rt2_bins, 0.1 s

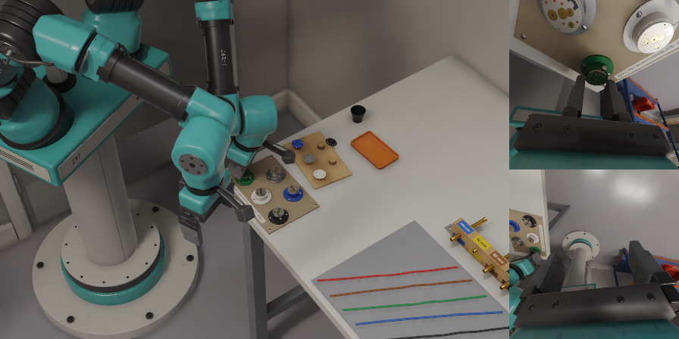R 675 -320 257, 0 0 -100, 0 -100 0, 94. L 539 -23 38, -26 -4 -97, 12 -99 1, 27. Camera 1308 -1092 1499, -37 55 -75, 85 53 -3

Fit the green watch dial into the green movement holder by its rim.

0 128 128 128 128 128 128 0 128 128 127 128 128 128 202
